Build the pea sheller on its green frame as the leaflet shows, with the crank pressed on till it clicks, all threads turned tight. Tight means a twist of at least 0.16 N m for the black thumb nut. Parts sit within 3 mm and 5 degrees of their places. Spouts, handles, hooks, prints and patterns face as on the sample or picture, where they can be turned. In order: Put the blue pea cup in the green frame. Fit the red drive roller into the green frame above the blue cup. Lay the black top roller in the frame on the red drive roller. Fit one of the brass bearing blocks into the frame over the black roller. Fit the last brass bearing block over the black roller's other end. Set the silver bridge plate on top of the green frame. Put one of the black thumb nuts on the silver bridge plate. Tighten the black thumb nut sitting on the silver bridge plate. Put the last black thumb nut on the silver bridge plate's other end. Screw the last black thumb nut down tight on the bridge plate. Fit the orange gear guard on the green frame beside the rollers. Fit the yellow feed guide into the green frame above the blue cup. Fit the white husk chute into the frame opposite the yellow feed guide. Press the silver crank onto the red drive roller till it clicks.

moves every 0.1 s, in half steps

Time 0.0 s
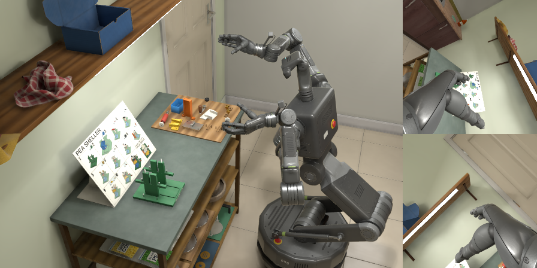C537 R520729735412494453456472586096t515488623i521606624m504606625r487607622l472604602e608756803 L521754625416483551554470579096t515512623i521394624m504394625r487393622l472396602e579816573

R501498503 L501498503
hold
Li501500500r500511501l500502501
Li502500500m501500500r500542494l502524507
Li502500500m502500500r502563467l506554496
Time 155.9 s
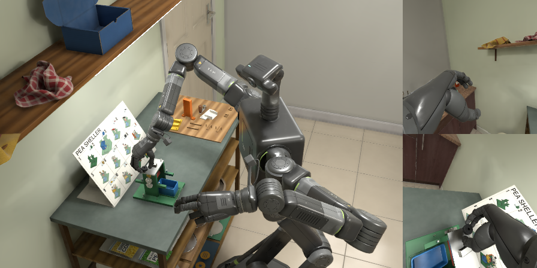C537 R428804604500600501412501453028t514524624i524567625m506568625r490543556l478542551e475714676 L484719462433565535573550547062t515492624i524415625m506415625r490460566l479461559e602739456

R500498500498436499500
R500498500498440499500e510460478
R496496501500448500500t500501500i500501500r500500503l500500503e504472480
R496498501499458502500r500498506l500498505
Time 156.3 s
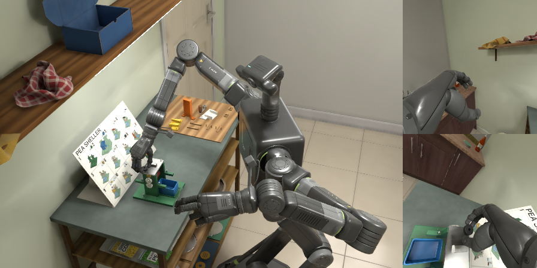C537 R428804603500600501436501424027t514525624i524567625m506568625r490543558l478542553e477709674 L484719462433565535573550547062t515492624i524415625m506415625r490460566l479461559e602739456

R497500501499462502500r500497507l500499503
R501502504500462500500t501500500r500499504l501498505
R499500504500462500500r500500502l501498503
R499498502500462500500r500500502l501499503
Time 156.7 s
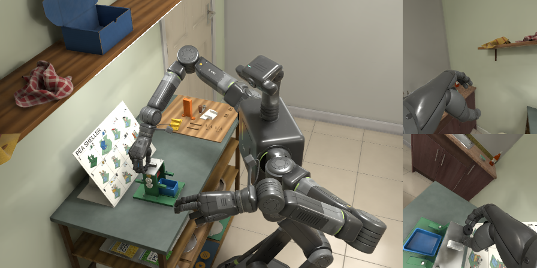C537 R428804604500600500456500410027t515525624i524568625m506568625r490541563l479539558e477720682 L484719462433565535573550547062t515492624i524415625m506415625r490460566l479461559e602739456

R500500500500454500500r500499503e492552516
R499500502501440498500r500500502l500500501e485530495
R499500502501430498500t500501500m500499500r500499501l500500501e476506471
R498500499498432499500m501500500e475492462
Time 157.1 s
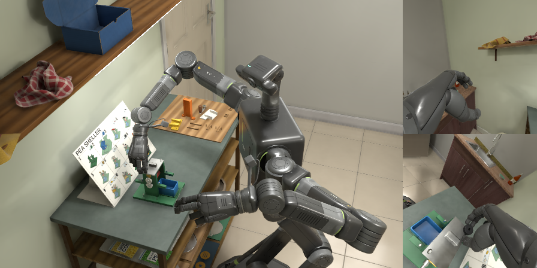C537 R428804604500600501495501400027t515526624i524568625m506568625r490540566l479539560e474726682 L484719462433565535573550547062t515492624i524415625m506415625r490460566l479461559e602739456

R500500500497444501500t500505499i499498499m500498499r500500499l500500499e477490463
R500498500497476501500t500502500i500497500m500497500r499500500l500501500
R499500502500512500500t500502500i500499500m500499500r499500500
R499500502500552500500t500507499i500498500m500498500r500500498l500500499
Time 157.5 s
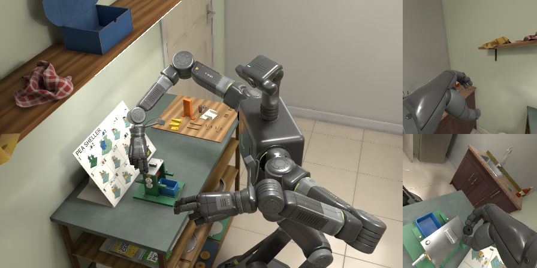C537 R428804603500600500504500400023t515528624i524566625m506566625r489540566l478540559e472724678 L483719462433565535573550547062t515492624i524415625m506415625r490460566l479461559e602739456

R499500502502580501500t501512497i499496499m500496498r501500497l501500497e525424489
R502498501500576500500t501512497m500495498
R500496500500550500500t502512497i499494499m500494498r500500497l501501497
R500498500500528500500m499493498r500500497
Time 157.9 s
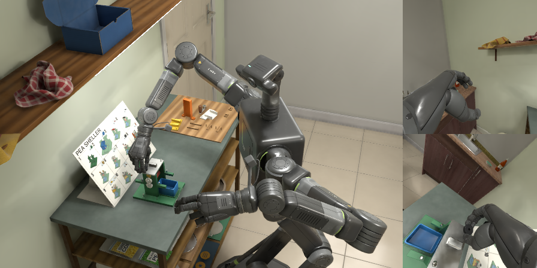C537 R428804604500600500462501408019t514531624i523564625m507565625r490540562l479540556e475711675 L484719462433565535573550547062t515492624i524415625m506415625r490460566l479461559e602739456

R498498499500520500500l500500498
R500498500499520502500t503513497m500493498r500500497l500500498
R500498500499520502500t503512497l500500498
R499498502500518500500t503511497m500494498r500501497l500501498
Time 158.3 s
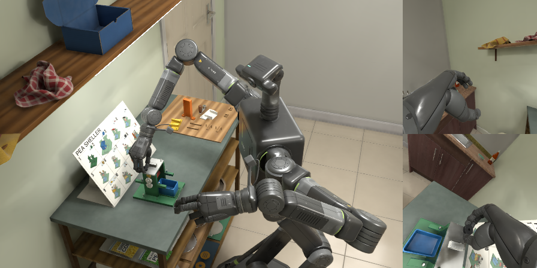C537 R428804604500600500450500414018t514531624i524563625m507564625r490540559l479540553e476705670 L483719462433565535573550547062t515492624i524415625m506415625r490460566l479461559e602739456

R499498502500518500500t503509498i499496499m500495499l500501498e503482484
R499498502500518500500t503507498i500497499m500496499e503490492
R499498502500520500500t502506499r499501499l500501499e503494497
R499500502500520500500t502505499i500498500m499497499r499502500e503496499
